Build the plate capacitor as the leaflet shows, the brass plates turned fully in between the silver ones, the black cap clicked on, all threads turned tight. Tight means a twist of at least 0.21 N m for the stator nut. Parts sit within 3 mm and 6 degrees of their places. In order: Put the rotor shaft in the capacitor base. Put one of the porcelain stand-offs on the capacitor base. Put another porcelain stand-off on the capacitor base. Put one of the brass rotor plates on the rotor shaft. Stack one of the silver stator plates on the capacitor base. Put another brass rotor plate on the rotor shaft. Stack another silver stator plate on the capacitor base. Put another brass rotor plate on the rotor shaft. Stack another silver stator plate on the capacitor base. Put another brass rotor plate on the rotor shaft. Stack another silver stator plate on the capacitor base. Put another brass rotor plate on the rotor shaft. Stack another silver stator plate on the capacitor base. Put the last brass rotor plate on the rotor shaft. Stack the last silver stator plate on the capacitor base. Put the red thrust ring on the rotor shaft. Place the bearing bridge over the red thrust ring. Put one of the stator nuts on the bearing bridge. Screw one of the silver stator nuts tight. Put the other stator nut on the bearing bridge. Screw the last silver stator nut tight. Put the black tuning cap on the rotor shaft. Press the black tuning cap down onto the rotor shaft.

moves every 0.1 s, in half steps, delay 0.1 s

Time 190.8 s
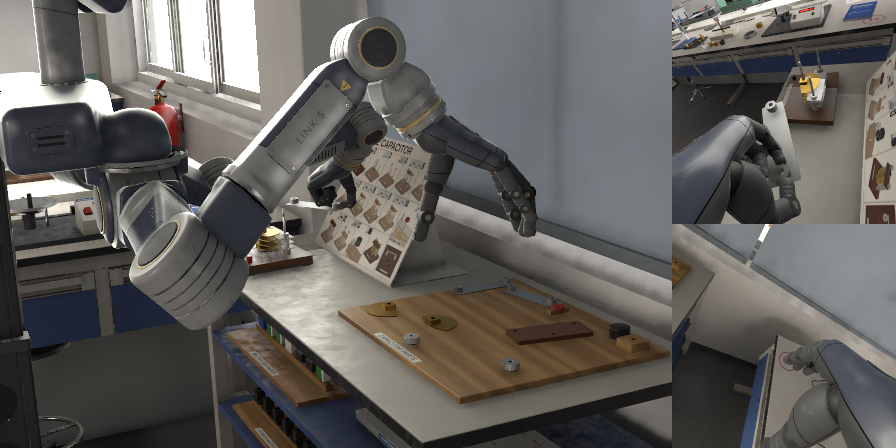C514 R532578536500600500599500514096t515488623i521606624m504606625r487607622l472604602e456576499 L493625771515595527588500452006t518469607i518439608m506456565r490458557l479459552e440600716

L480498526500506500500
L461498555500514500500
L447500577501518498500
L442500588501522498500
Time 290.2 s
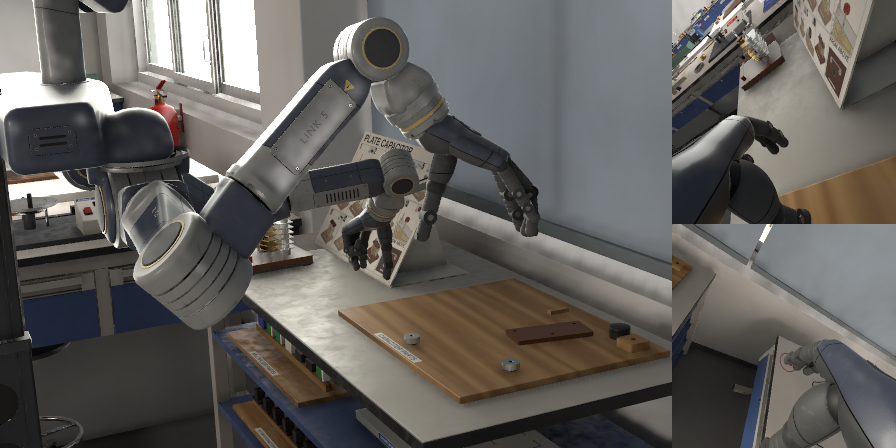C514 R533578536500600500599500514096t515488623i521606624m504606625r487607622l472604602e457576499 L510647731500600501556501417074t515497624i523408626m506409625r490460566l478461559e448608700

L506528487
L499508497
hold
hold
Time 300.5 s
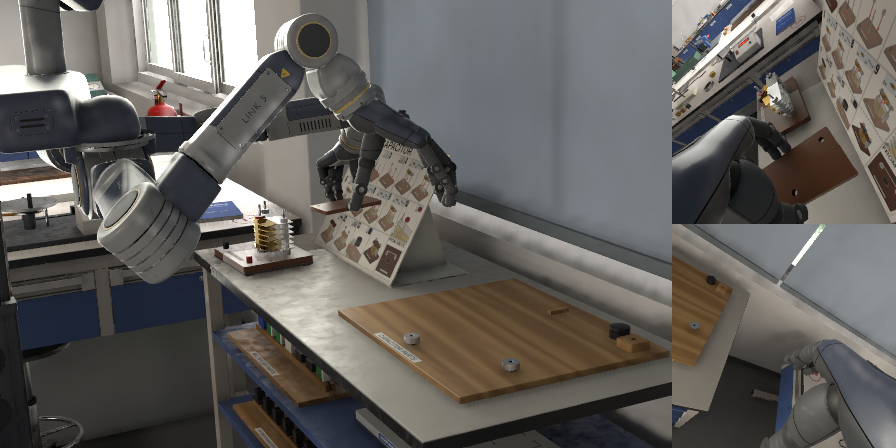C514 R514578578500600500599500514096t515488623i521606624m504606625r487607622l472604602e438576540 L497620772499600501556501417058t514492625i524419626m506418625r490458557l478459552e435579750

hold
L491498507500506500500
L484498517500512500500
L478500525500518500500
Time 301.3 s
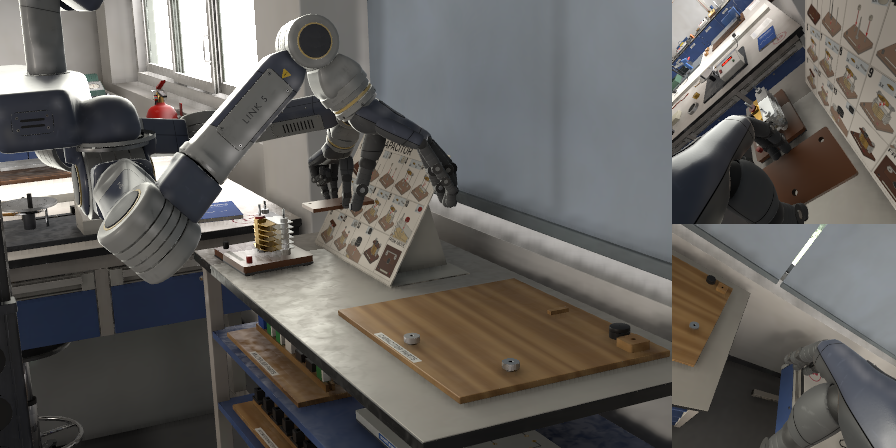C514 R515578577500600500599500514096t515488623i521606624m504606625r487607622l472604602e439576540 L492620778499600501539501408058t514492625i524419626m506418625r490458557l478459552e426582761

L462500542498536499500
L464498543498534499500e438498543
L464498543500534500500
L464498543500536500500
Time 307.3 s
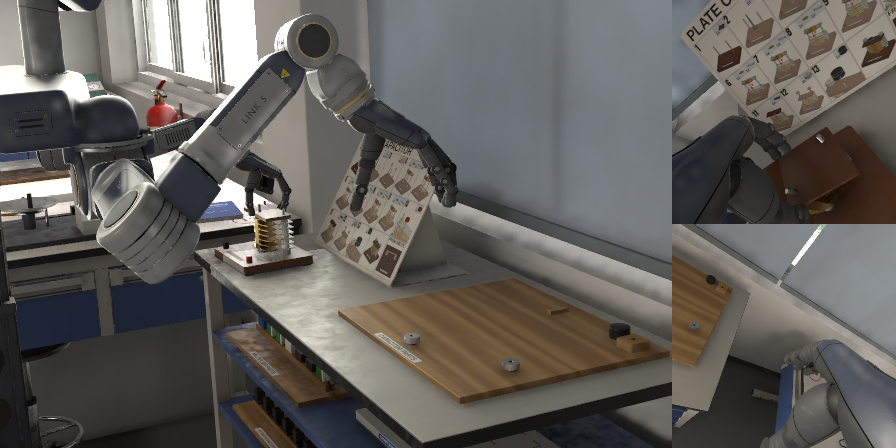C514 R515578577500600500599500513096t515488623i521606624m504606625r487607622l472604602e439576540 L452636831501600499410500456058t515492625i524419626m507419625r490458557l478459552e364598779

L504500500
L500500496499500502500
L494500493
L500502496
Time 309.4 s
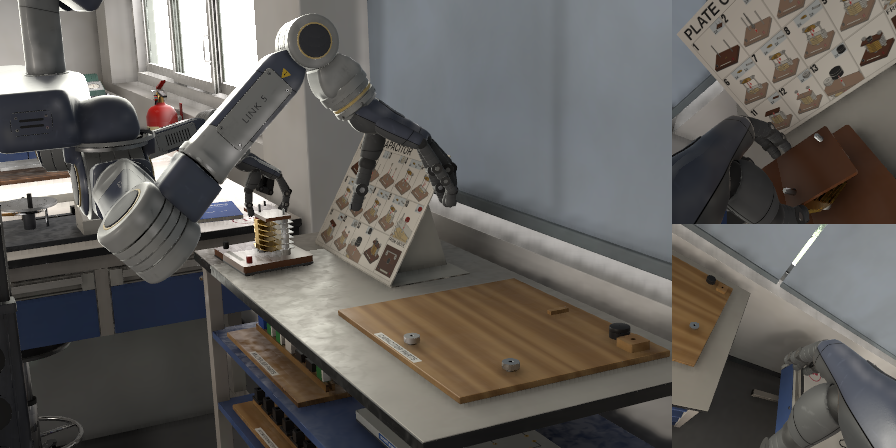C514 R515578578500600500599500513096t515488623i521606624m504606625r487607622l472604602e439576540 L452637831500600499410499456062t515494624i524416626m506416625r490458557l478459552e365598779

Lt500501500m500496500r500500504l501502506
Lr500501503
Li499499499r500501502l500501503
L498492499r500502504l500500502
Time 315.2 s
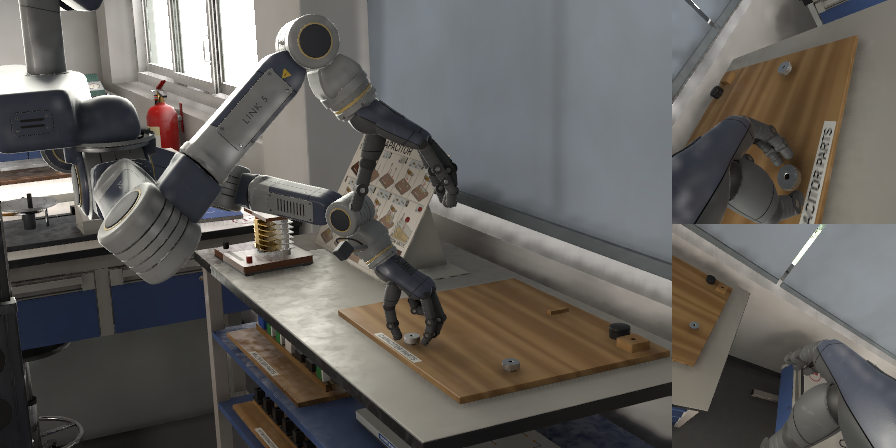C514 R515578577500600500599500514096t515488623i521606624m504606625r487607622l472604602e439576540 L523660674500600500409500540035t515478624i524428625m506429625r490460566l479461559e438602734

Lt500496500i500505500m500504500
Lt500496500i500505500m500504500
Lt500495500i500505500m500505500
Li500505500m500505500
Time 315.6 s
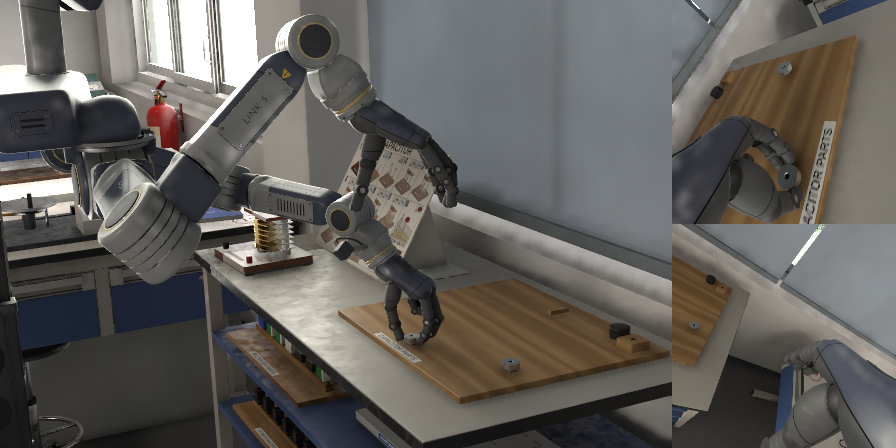C514 R515578577500600500599500513096t515488623i521606624m504606625r487607622l472604602e439576540 L523660674500600500409500540025t515474624i524435625m506434625r490460567l479461560e438602734

Lt500499500i500501500m500501500
Lt500492498i499503499m500502499r500500499l500500499
Lt501485496i499505498m500505497r500500497l500500497
Lt501482494i499508497m499508496
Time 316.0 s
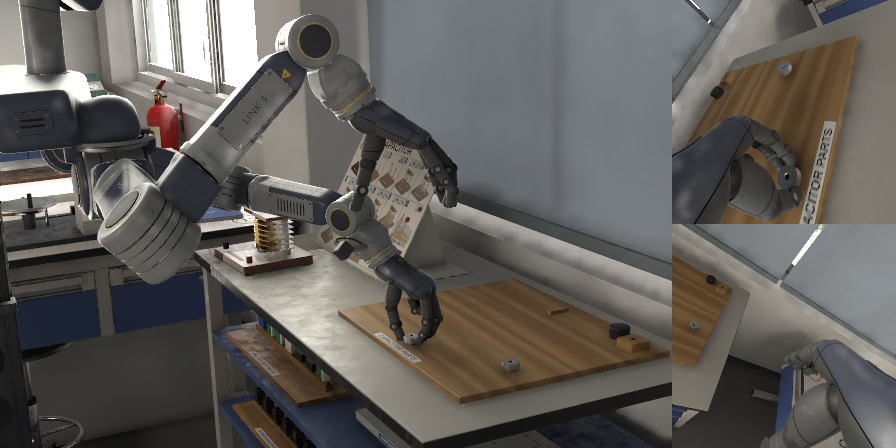C514 R515578577500600500599500513096t515488623i521606624m504606625r487607622l472604602e439576540 L523660674500600500409500540022t515473625i523437625m506435626r490460566l479461559e438602734

Lt501483495r500500497l501500497
Lt501483495i499509498m499509497r500500497l501499497
Lm500510497r500500497
Lr500500497l500500498
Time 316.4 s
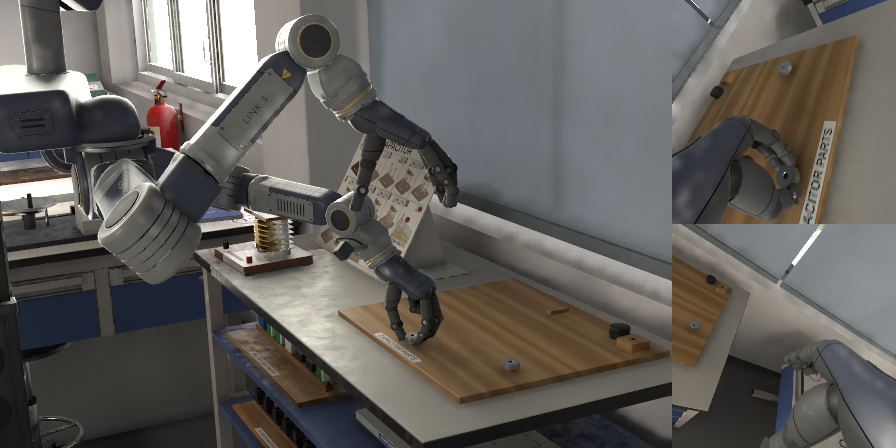C514 R515578577500600500599500514096t515488623i521606624m504606625r487607622l472604602e439576540 L523660674500600500409500540019t516471624i524438625m505435625r490460562l479460555e438602734

L497494501r500500497l500500498
L497468503
L495440507r500499497l500499498
L486430527500496500500
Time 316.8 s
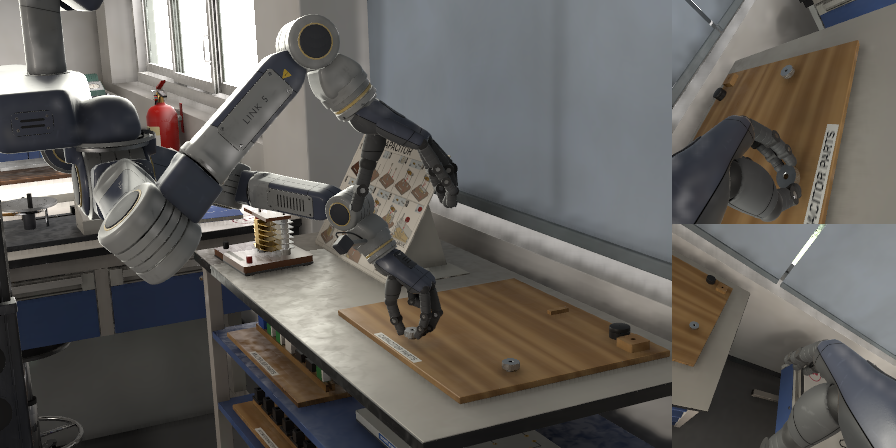C514 R515578577500600500599500514096t515488623i521606624m504606625r487607622l472604602e439576540 L523655674500600500409500540019t516471624i524439625m506435625r490460559l479460553e438601734

L477436549500490500500e485474550
L477454553500478500500r499499499l500499499
L479474550500468500500
L475482552500462500500
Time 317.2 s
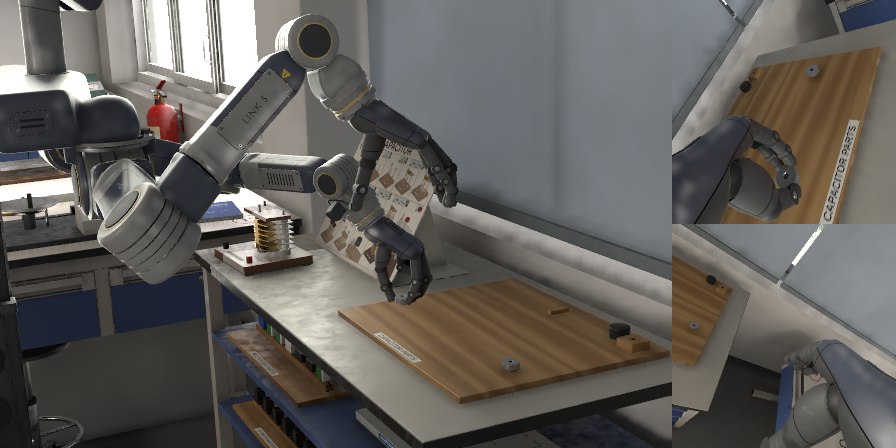C514 R515578578500600500599500514096t515488623i521606624m504606625r487607622l472604602e439576540 L519644684500600500404500529019t516471624i524439625m506435625r490459557l478459551e436596743

L472480560500462500500r500498499
L469478567500462500500e478492536
L468480573499462502500e475490537
L467480577501464503500
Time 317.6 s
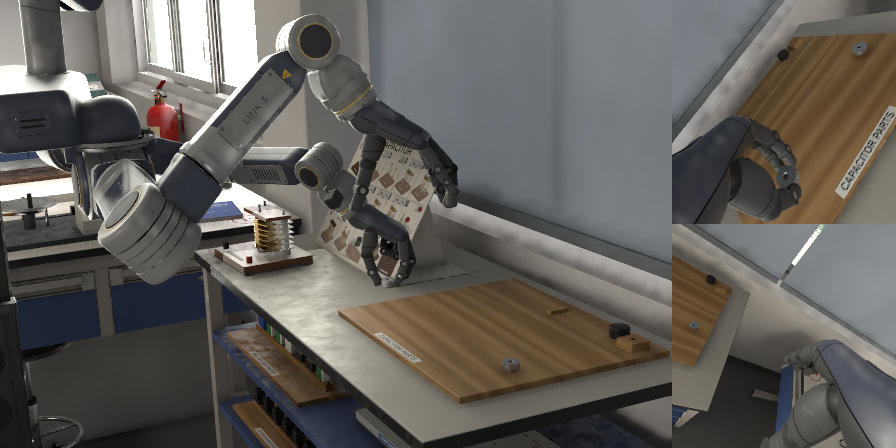C514 R515578577500600500599500514096t515488623i521606624m504606625r487607622l472604602e439576540 L514640697501600500400501500019t516471624i524439625m506435625r490457556l478458551e430596752

L466480574502464501500
L466480574500462500500
L466482574500462500500e475494526
L467482575502462501500e475490526
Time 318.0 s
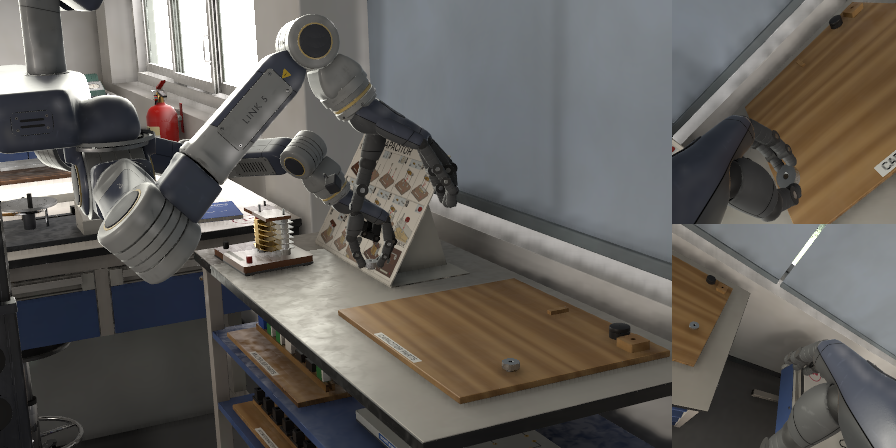C514 R515578577500600500599500514096t515488623i521606624m504606625r487607622l472604602e439576540 L507636714501600499404500472019t516471624i524439625m506435625r490457556l478458551e424595759

L467482575501464503500e477492523
L466484573499464502500e475496522
L466484573500462500500e473498521
L466482574500462500500e477494518
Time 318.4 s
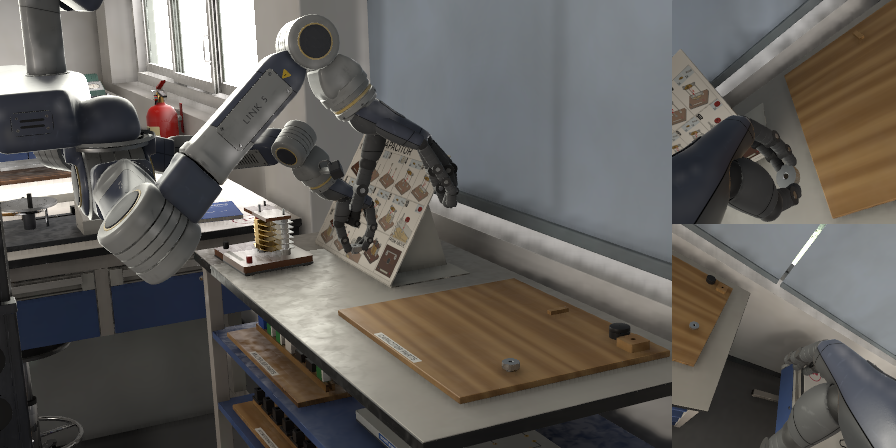C514 R515578577500600500599500513096t515488623i521606624m504606625r487607622l472604602e439576540 L500632730500600500416500446019t516471624i524439625m506435625r490457556l478458551e418594765

L466484574502462501500e477494518
L466486574502464501500e478494516
L467486575500464500500e478494515
L467486575500462500500e478494515
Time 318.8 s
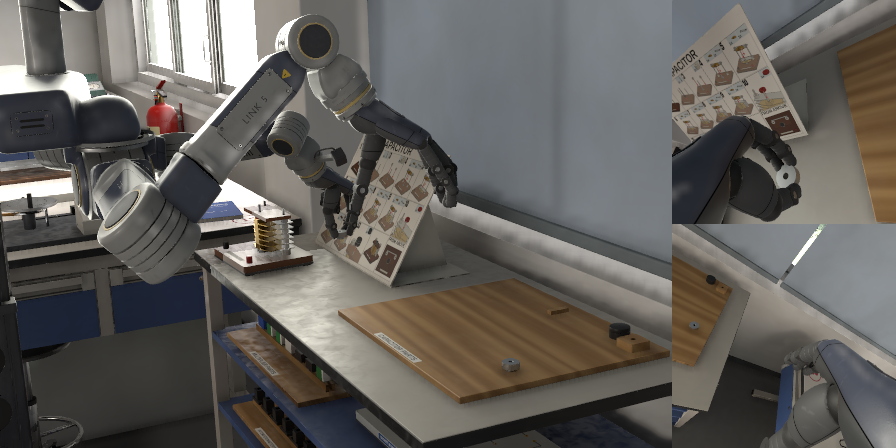C514 R515578577500600500599500514096t515488623i521606624m504606625r487607622l472604602e439576540 L493629746500600500434500425019t516471624i524439625m506435625r490457556l478458551e412593770

L466486574500462500500e482496512
L466488574500462500500e483496510
L466488573500462500500e483494510
L466490574499464502500e485494509
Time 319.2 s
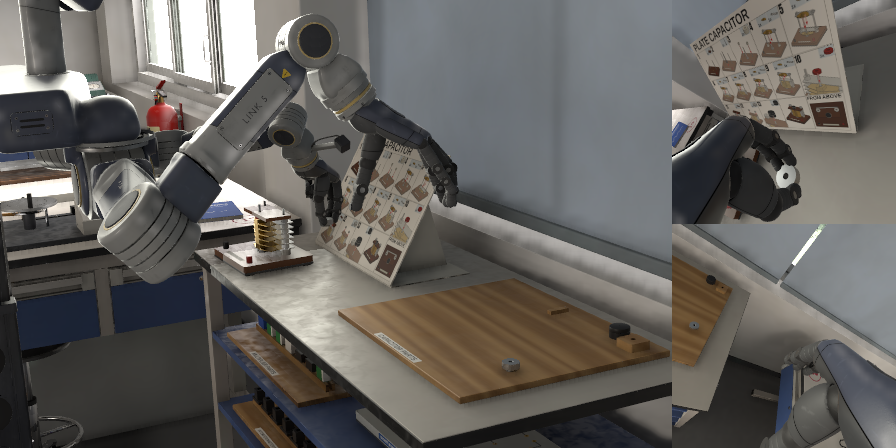C514 R515578577500600500599500514096t515488623i521606624m504606625r487607622l472604602e439576540 L486626763501600500459500409019t516471624i524439625m506435625r490457556l478458551e407592773

L466490574501464503500e485494509
L466492574502462501500e488492508
L466492573500462500500e488490508
L466494573500462500500
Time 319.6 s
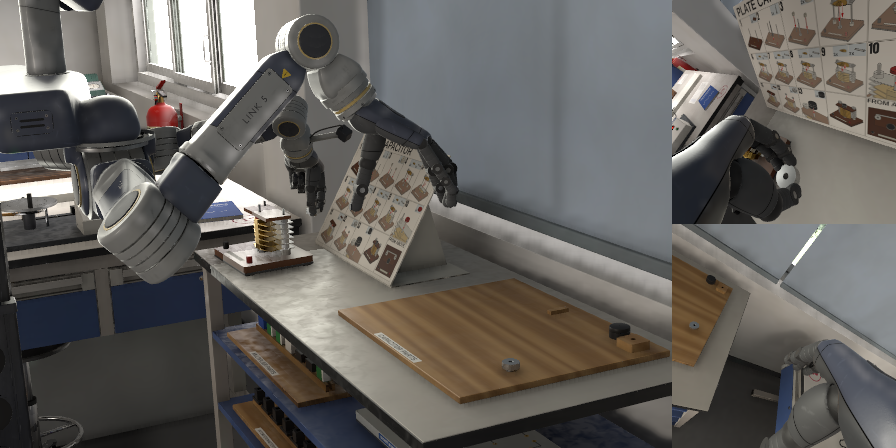C514 R515578577500600500599500513096t515488623i521606624m504606625r487607622l472604602e439576540 L480625779500600500486500401019t516471624i524439625m506435625r490457556l478458551e403591775

L466494573500464500500
L466494574502464501500
L466494574502462501500
L467494571500462500500e501486503
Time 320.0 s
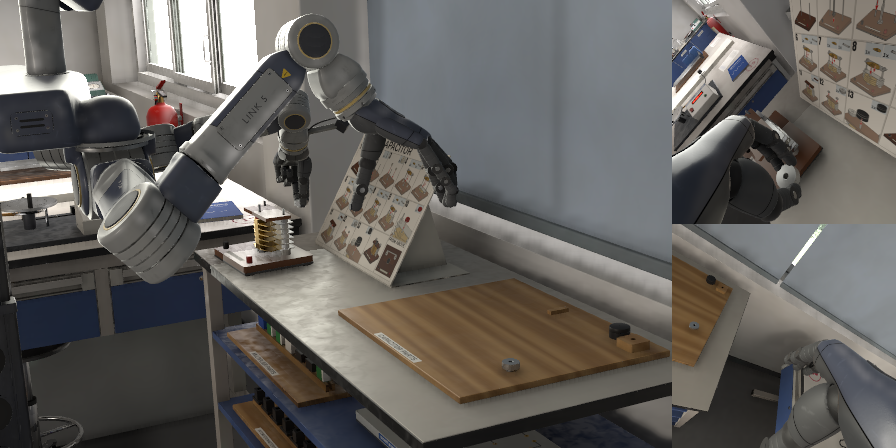C514 R515578578500600500599500513096t515488623i521606624m504606625r487607622l472604602e439576540 L473623795500600500514500401019t516471624i524439625m506435625r490457556l478458551e400590776

L468494569500462500500e504482502
L473496558502462501500
L478498547502464501500
L478502545500468500500
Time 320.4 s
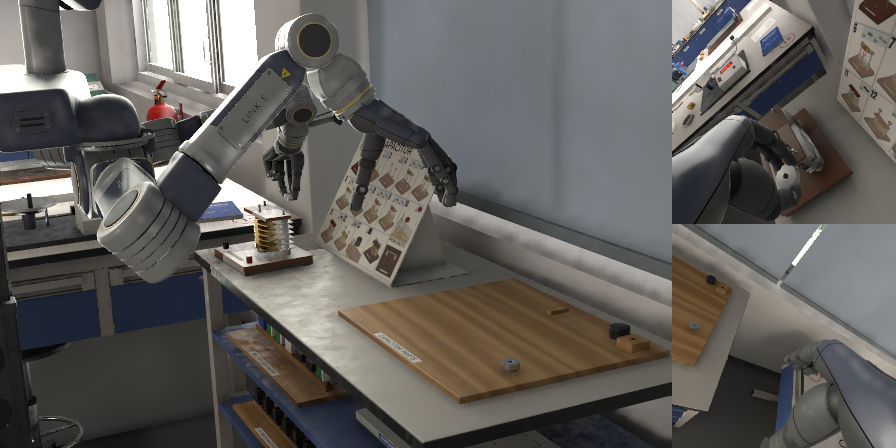C514 R515578578500600500599500514096t515488623i521606624m504606625r487607622l472604602e439576540 L467623809500600500542500409019t516471624i524439625m506435625r490457556l478458551e401587776

L478510547501474498500
L479524543503484499500
L482536536
L489526519500500500500
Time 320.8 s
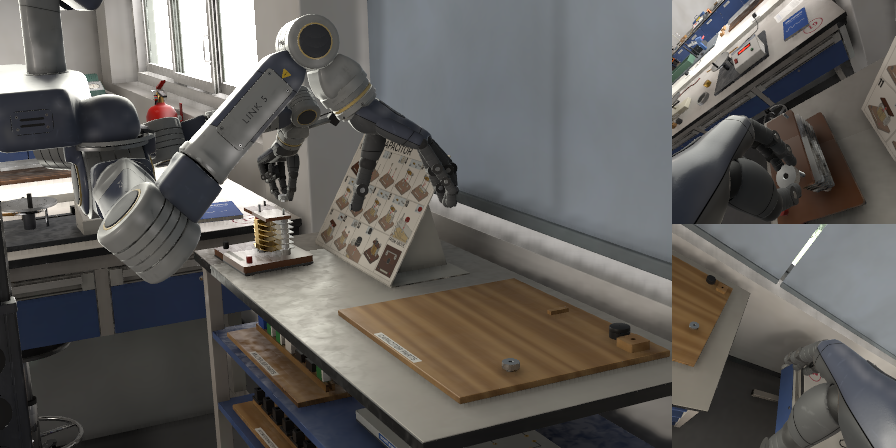C514 R515578578500600500599500514096t515488623i521606624m504606625r487607622l472604602e439576540 L463626819500600500557500418019t516471624i524439625m506435625r490457556l478458551e403587776

hold
hold
L496498498
hold
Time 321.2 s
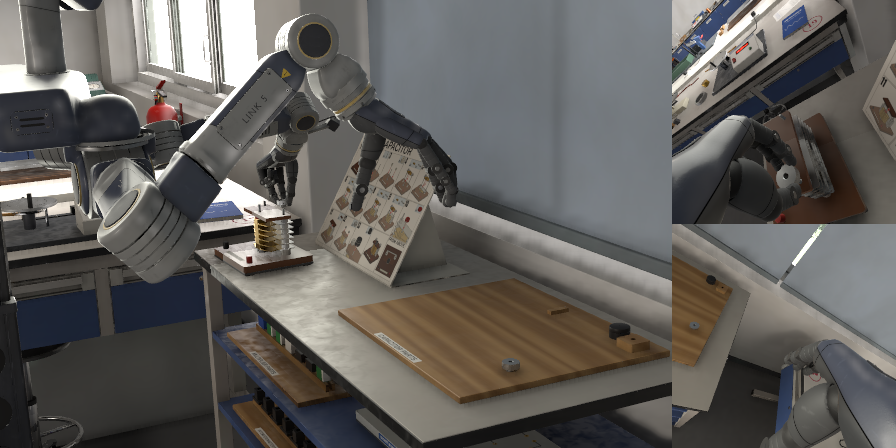C514 R515578578500600500599500513096t515488623i521606624m504606625r487607622l472604602e439576540 L462629821500600500556500417019t516471624i524439625m506435625r490457556l478458551e403588776

L498502499t500484496i498508497m500510496
L498506499
L498510499
L498512499
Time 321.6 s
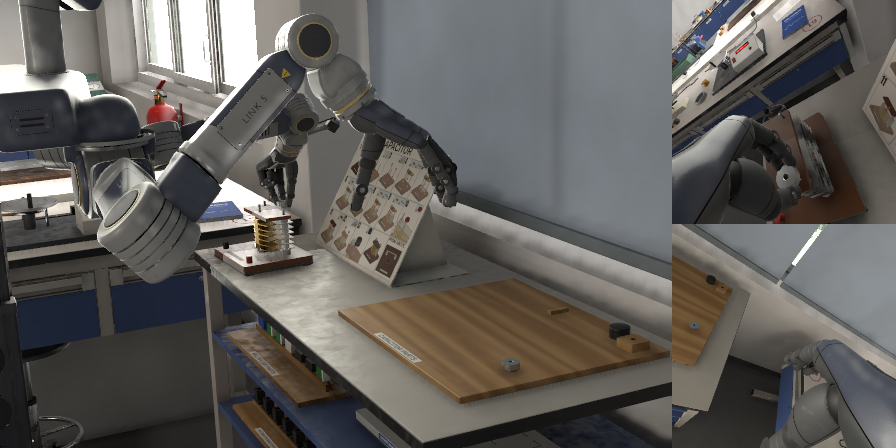C514 R515578578500600500599500514096t515488623i521606624m504606625r487607622l472604602e439576540 L462630821500600500556500417019t515472624i524439625m506436625r490457556l478458551e403589776

L498514499
L498514499
hold
hold
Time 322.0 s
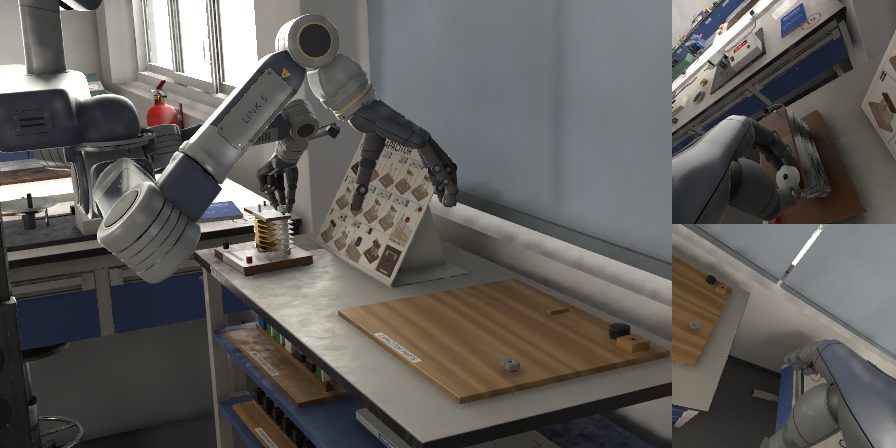C514 R515578578500600500599500514096t515488623i521606624m504606625r487607622l472604602e439576540 L462633821500600500556500417019t515472625i524439625m506436625r490457556l478458551e403590775

L497500497500520500500e481500509
L499500497500542500500
L499500497500566500500
L497500497498586499500e413514519
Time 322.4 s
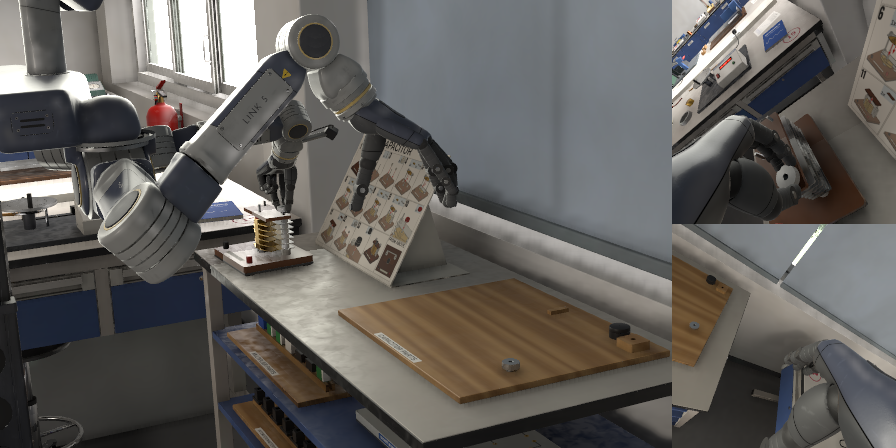C514 R515578578500600500599500514096t515488623i521606624m504606625r487607622l472604602e439576540 L462633821500600500537500407019t515471625i524439625m506436625r490457556l478458551e398591777

L497500497499594497500
L497500497501596498500e412514508
L497500497500596500500
L497500497498596499500
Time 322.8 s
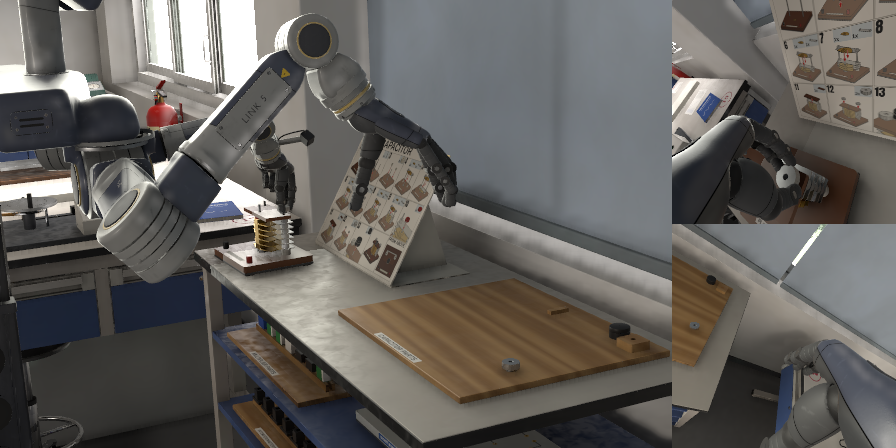C514 R515578578500600500599500513096t515488623i521606624m504606625r487607622l472604602e439576540 L462633820499600500468500405019t515471625i524439625m506436625r490457556l478458551e379594780

L496500498498594499500e450510496
L496500498499592497500e465496500
L496500498499590497500
L496500500499588497500
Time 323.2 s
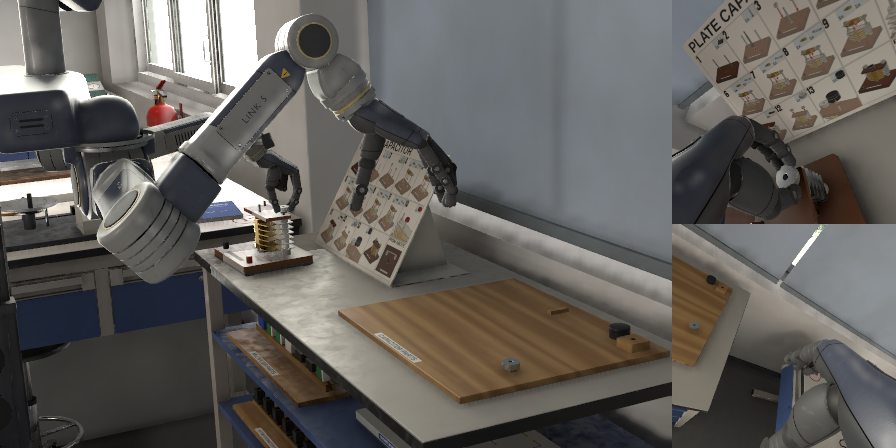C514 R515578578500600500599500513096t515488623i521606624m504606625r487607622l472604602e439576540 L462633820499600500414500449019t515471625i524439625m506436625r490457556l478458551e368595780

L496500500500588500500
L496500500500590500500e554482506
L496498498501568498500
L498498499501532498500
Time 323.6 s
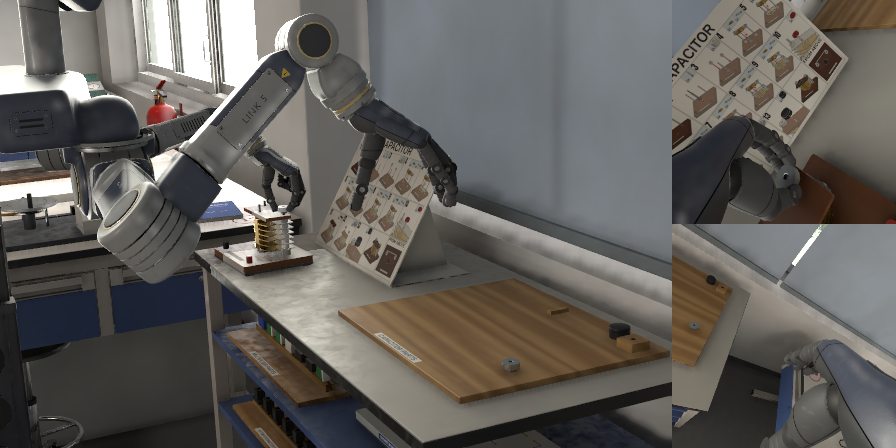C514 R515578578500600500599500514096t515488623i521606624m504606625r487607622l472604602e439576540 L462633820500600500401500511019t515472625i524439625m506436625r490457556l478458551e374594780

hold
hold
Li498507498
L498500499500498500500t500492498i499503499m500504498
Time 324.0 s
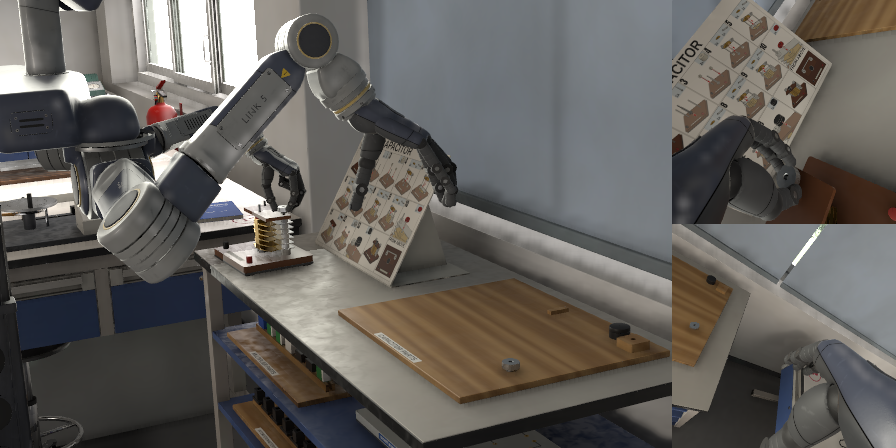C514 R515578578500600500599500514096t515488623i521606624m504606625r487607622l472604602e439576540 L462633820500600500402500519019t516472625i524439625m506436625r490457556l478458551e377593781

L498500499500494500500t500501500i501500500m500499500
L497500501500490500500t500502500i500498500m500498500
L497500501500482500500t500502500i500497500m500497500
L497500501500454500500t500503500i500496500m500496500
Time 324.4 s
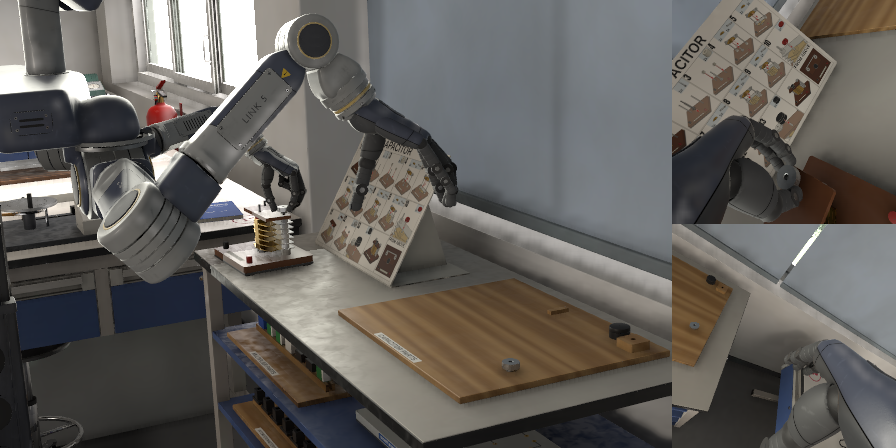C514 R515578578500600500599500513096t515488623i521606624m504606625r487607622l472604602e439576540 L462633820500600500401500513023t515474625i524437625m506434625r490457556l478458551e376593781

L497500501500426500500t500504500i500494500m500496500r500502502l500501501
L496498498500414500500t500503500i500494500r500501504l500501503
L499496497500414500500t500501500i500496500r500503504l501503504
L501498498500414500500r500501506l501501505
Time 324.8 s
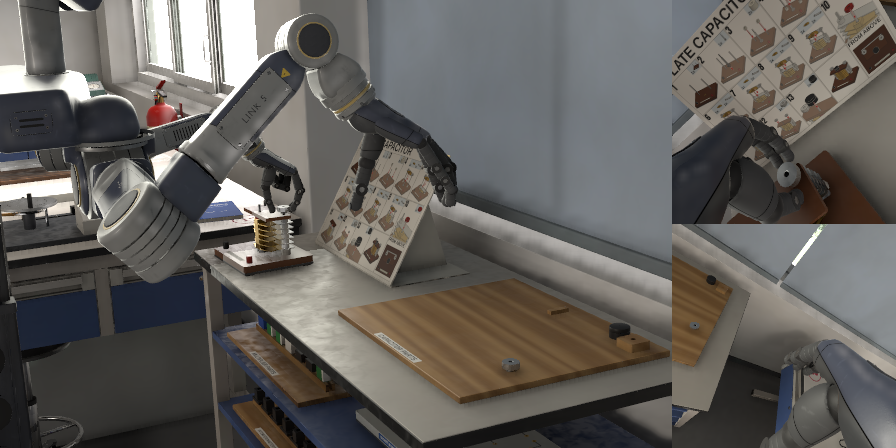C514 R514578578500600500599500513096t515488623i521606624m504606625r487607622l472604602e439576540 L461633820499600500408499460032t515477625i524430625m506430625r490458559l478460553e368596780

L500498500500412500500r500501503
L500498500500408500500r500500502l500500503
L499498502500404500500r500500502e557486505
L497498501502402501500l500500502
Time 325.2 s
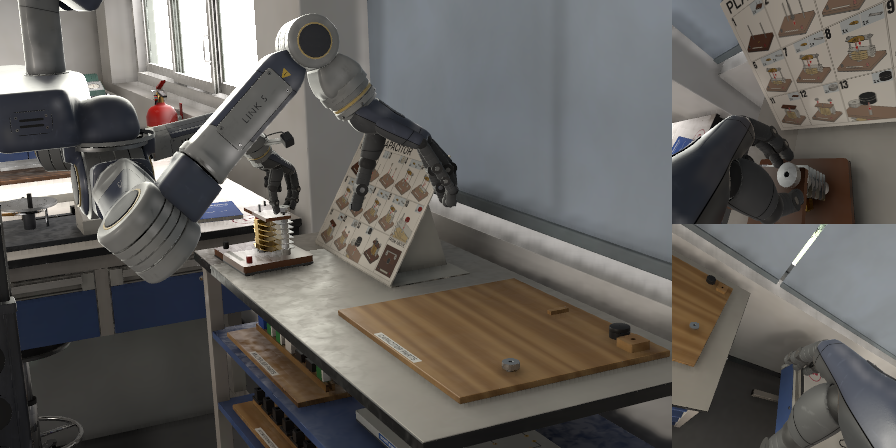C514 R515578578500600500599500513096t515488623i521606624m504606625r487607622l472604602e439576540 L462633820500600499453499412032t515477625i524430625m506430625r490460563l479461558e371594780

L497498501502402501500r500500502
L498500499499402502500r500500502e598484490
L498500499499400502500
L498498499499416502500
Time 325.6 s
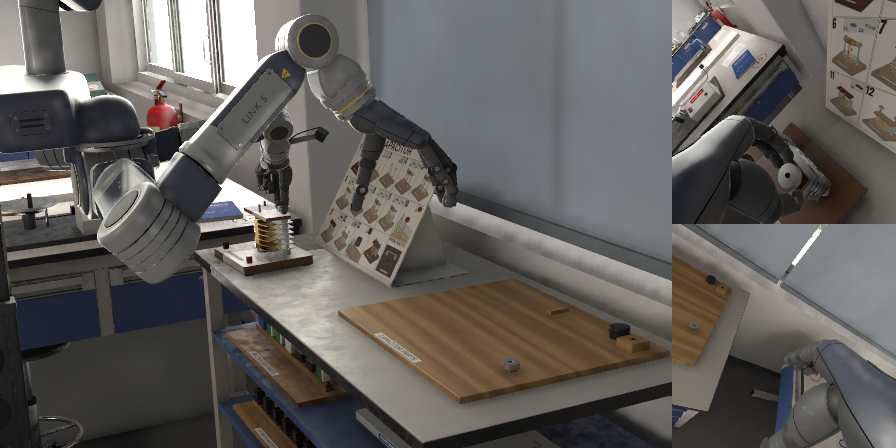C514 R515578578500600500599500513096t515488623i521606624m504606625r487607622l472604602e439576540 L462633821501600500524500403032t515477625i524430625m506430625r490460565l478461559e388592780

L497500497499454502500
hold
hold
hold
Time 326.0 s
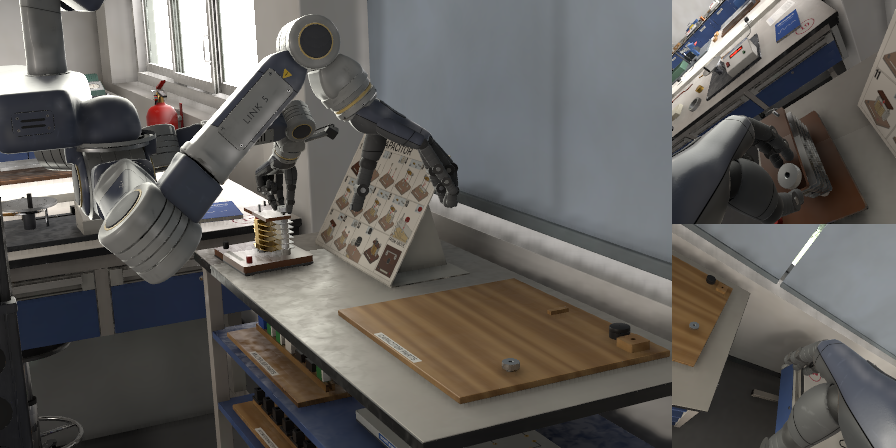C514 R515578578500600500599500514096t515488623i521606624m504606625r487607622l472604602e439576540 L462633820500600501552500415032t515477625i524430625m506430625r490460566l478461559e400590777

L498500499498502499500t500493499i500504500m501505500
L501500498498506499500
L498500499500508500500t500494500i500504500m500505500
L497498501500508500500t500499500i500504500
